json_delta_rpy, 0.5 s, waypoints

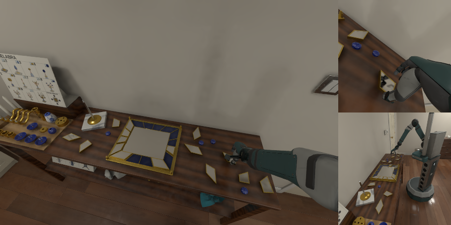R 443 342 845, -3 4 -100, 81 59 0, 39, tips 15 10 124, 15 84 125, 7 43 74. Base. Head 57 46. Camera -16 241 1514, 38 59 -72, 84 -54 0

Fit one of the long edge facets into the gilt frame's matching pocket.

{"arm": {"position": {"x": 3.2, "y": -2.4, "z": -4.7}, "rotation": {"roll": -0.2, "pitch": -0.1, "yaw": -0.2}, "grip": 0.41, "thumb": {"thumb_x": 0.1, "thumb_y": -0.3, "thumb_z": 0.0}, "index": {"index_x": 0.0, "index_y": 0.2, "index_z": 0.0}, "middle": {"middle_x": 0.0, "middle_y": 0.0, "middle_z": -0.1}}, "head": {"pan": -0.1, "tilt": 0.0}}
